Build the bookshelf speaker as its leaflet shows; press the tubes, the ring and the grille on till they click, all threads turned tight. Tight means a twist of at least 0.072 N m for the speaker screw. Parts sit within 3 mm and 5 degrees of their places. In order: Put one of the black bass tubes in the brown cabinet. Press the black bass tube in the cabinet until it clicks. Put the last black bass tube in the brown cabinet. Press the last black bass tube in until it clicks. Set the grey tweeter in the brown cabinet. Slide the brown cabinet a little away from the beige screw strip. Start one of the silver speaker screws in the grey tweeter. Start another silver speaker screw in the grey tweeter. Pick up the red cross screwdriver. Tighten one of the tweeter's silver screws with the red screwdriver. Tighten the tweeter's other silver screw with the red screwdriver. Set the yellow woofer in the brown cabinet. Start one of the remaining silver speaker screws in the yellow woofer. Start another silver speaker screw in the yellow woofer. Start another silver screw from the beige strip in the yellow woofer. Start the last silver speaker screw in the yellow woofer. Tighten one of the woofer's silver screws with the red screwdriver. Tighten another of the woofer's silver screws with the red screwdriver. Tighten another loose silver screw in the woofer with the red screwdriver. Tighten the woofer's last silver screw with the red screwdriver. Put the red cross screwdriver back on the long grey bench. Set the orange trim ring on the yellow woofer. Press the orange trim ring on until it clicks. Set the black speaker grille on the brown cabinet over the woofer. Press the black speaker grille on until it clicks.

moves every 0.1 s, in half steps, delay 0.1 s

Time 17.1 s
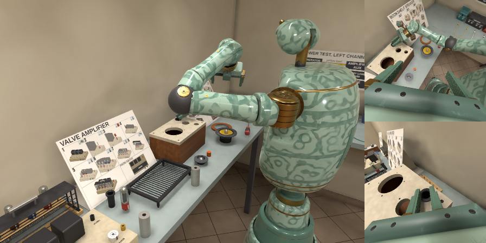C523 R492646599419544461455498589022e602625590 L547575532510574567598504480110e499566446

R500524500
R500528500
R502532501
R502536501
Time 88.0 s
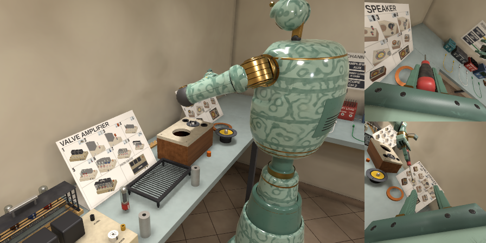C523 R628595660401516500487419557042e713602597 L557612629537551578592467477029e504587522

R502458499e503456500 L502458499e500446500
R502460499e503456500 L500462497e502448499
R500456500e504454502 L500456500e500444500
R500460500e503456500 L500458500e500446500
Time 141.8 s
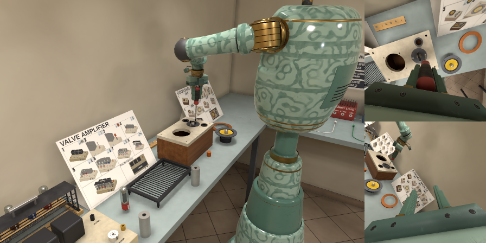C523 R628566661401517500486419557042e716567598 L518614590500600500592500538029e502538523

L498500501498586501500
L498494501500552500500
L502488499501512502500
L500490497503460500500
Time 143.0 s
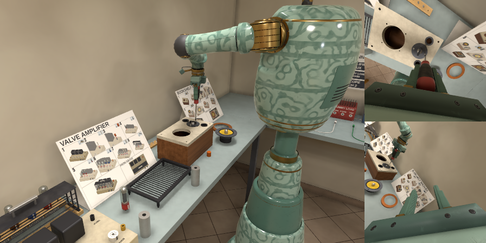C523 R628566661401517500486419557042e716567598 L518612590499600500519500598029e501534524

L499498498502382499500
L501498502500382500500
L504500502500382500500
L500500500502382499500e503478510
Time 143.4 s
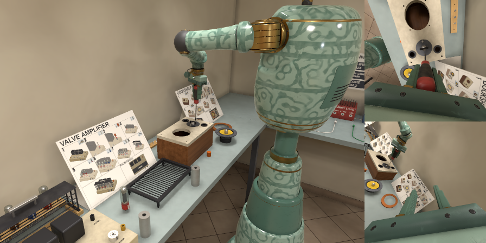C523 R628566661401517500486419557042e716567598 L518612590499600500436499576029e501531525

L497498500502382499500
L499498498502382499500
L499498498502382499500
L499498498502382499500
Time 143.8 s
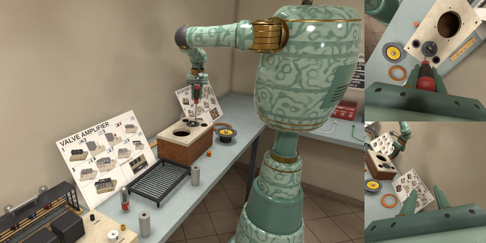C523 R628566661401517500486419557042e716567598 L518612590499600500400499498029e502526527

L499498498502380499500e505474509
L500498497502382499500
L502498499502384499500
L500498500500396500500
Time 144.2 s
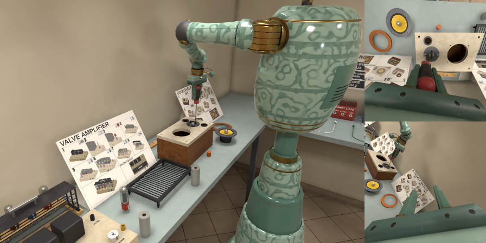C523 R628566661401517500486419557042e716567598 L517612590499600500439500421029e503522529

L499500498500414500500
L499498498502448499500
hold
L500498500500498500500
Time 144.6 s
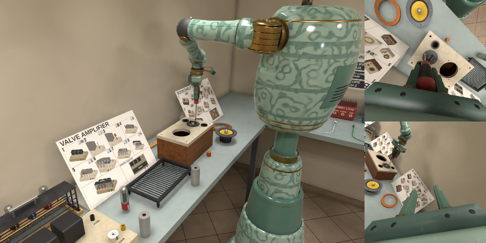C523 R628566661401517500486419557042e716567598 L517612590500600500487500401029e504519530

hold
L502500499
L502506499
L500512500500506500500
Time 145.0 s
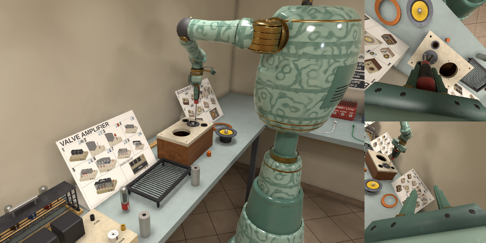C523 R628566661401517500486419557042e716567598 L517612590499600500487500401029e504519531

L500510500500542500500
L499502498500580500500e496512495
L499502498500606500500
L503502500498616501500
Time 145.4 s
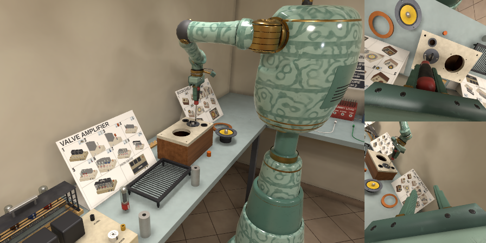C523 R628566661401517500486419557042e716567598 L517613590500600500448500414029e504521530

L501502502498618501500
L503502500498618501500
L500502497500618500500
L500502497500618500500
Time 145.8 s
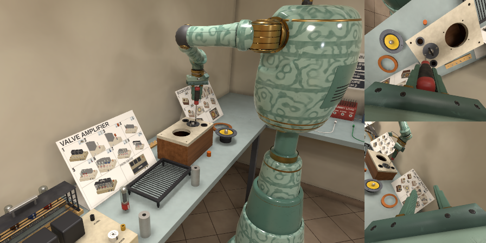C523 R628566661401517500486419557042e716567598 L518614591499600500401499486029e503526528

L497502500499618498500e498516494
L502502499498618501500
L500502500498620501500
L500502500498620501500
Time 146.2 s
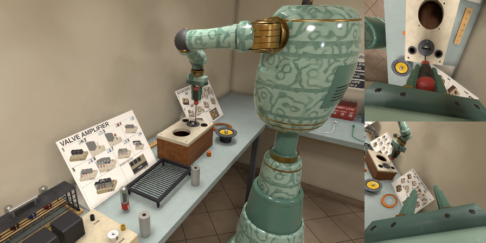C523 R628566661401517500486419557042e716567598 L518614590499600500426499568029e502529526

L502502499498618501500
L500502497501618502500
L499502498500618500500
L500502500498618501500e500510497
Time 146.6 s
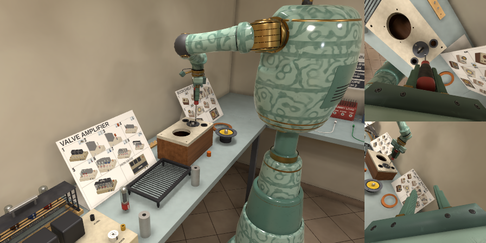C523 R628566661401517500486419557042e716567598 L518614590499600500506500600029e502534525

L500502500498620501500
L500502500498618501500
L497502500500618500500
L497502500500616500500
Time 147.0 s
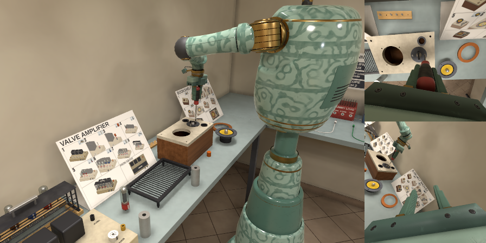C523 R628566661401517500486419557042e716567598 L518614590499600499582501558029e502537524

L499502498501604502500
L500500500501588502500
L498494501500552500500
L498488501500512500500
